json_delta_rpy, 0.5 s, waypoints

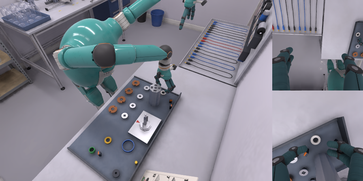R 540 11 57, 12 -4 -99, 93 -35 13, 47, tips 0 -34 134, 12 30 132, -12 30 132. L 485 348 301, 0 0 -100, 0 -100 0, 126, tips 0 75 145, 12 -74 147, -12 -74 147. Base. Camera 748 -564 728, -38 54 -76, 83 55 -2

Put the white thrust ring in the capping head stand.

{"right": {"position": {"x": 0.0, "y": 2.5, "z": -20.9}, "rotation": {"roll": 2.6, "pitch": 6.7, "yaw": 16.8}, "grip": 0.35, "thumb": {"thumb_x": 0.0, "thumb_y": 3.4, "thumb_z": -4.4}, "index": {"index_x": 0.0, "index_y": -0.4, "index_z": -1.0}, "middle": {"middle_x": 0.0, "middle_y": -0.9, "middle_z": -1.2}}, "left": {"position": {"x": 0.2, "y": 0.0, "z": 0.2}}, "base": {"forward": -0.1, "left": -0.1, "turn_left": 0.0}}
